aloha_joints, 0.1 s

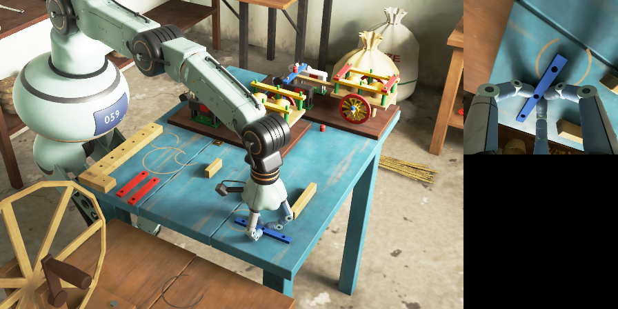R joints 17 74 24 3 73 -107, 651 -214 -1, 1 0 -100, 1 100 0, 14, tips 0 -20 132, 10 8 131, -11 8 131. Torso joints 224. Base. Camera 1051 -1023 849, -41 70 -58, 86 51 -1
[0.302, 1.285, 0.416, 0.052, 1.270, -1.871, 0.10, 0.000, -0.020, 0.132, 0.010, 0.008, 0.131, -0.011, 0.008, 0.131, 0.224, 0.000, 0.000, 0.000]

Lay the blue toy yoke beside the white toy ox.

[0.301, 1.277, 0.427, 0.052, 1.267, -1.870, 0.00, 0.000, -0.015, 0.129, 0.008, 0.003, 0.129, -0.010, 0.005, 0.130, 0.224, 0.000, 0.000, 0.000]
